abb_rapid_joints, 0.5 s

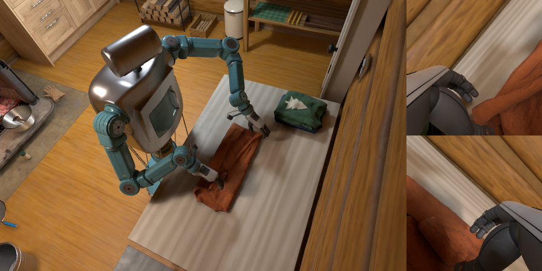R joints 17 23 -29 126 -2 -85 40, 468 -176 67, 16 0 -99, 99 -7 16, 55, tips 15 11 124, 21 82 125, 4 82 125. L joints 75 44 -94 103 25 -54 71, 553 169 45, 13 0 -99, -97 20 -12, 55, tips 15 -12 125, 21 -82 125, 4 -82 125. Torso joints 304. Base. Camera 764 -588 1223, -33 45 -83, 89 44 -11
T_ROB_R: MoveAbsJ [16.8,23.5,-29.0,125.8,-2.4,-84.5,39.9], vmax, fine, tool0;
T_ROB_R: g_MoveTo 55.4;
T_ROB_R: Set_thumb [14.9,11.2,124.2];
T_ROB_R: Set_index [21.2,81.6,125.2];
T_ROB_R: Set_middle [4.1,81.7,125.4];
T_ROB_L: MoveAbsJ [74.7,43.8,-94.1,103.1,25.4,-53.7,70.9], vmax, fine, tool0;
T_ROB_L: g_MoveTo 55.5;
T_ROB_L: Set_thumb [15.1,-11.8,124.6];
T_ROB_L: Set_index [20.9,-82.2,125.2];
T_ROB_L: Set_middle [4.4,-82.3,125.0];
Set_torso [303.6];
Set_base [0.0,0.0,0.0];

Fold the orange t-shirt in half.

T_ROB_R: MoveAbsJ [18.0,23.3,-28.8,125.4,-0.7,-85.6,38.9], vmax, fine, tool0;
T_ROB_R: g_MoveTo 55.9;
T_ROB_R: Set_thumb [14.9,11.4,124.1];
T_ROB_R: Set_index [20.9,82.1,125.3];
T_ROB_R: Set_middle [4.5,82.4,125.1];
T_ROB_L: MoveAbsJ [75.9,43.8,-94.9,102.5,27.9,-52.6,69.1], vmax, fine, tool0;
T_ROB_L: Set_thumb [15.1,-11.6,124.1];
T_ROB_L: Set_middle [4.2,-81.8,125.0];
Set_base [-0.1,0.0,0.0];
